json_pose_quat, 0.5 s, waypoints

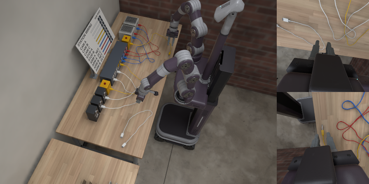R 262 -324 125, -2 34 -94, 100 7 0, 26. L 353 310 182, 22 0 -98, 0 -100 0, 26. Base. Camera 132 1063 1551, 15 -50 -85, -96 -29 0
{"right": {"position": [0.262, -0.324, 0.125], "rotation": [0.125, -0.673, -0.719, -0.120], "gripper": 0.026}, "left": {"position": [0.353, 0.310, 0.182], "rotation": [0.000, 0.994, -0.002, 0.112], "gripper": 0.026}, "base": [0.000, 0.000, 0.000]}

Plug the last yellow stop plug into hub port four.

{"right": {"position": [0.258, -0.326, 0.034], "rotation": [0.122, -0.697, -0.696, -0.124]}}
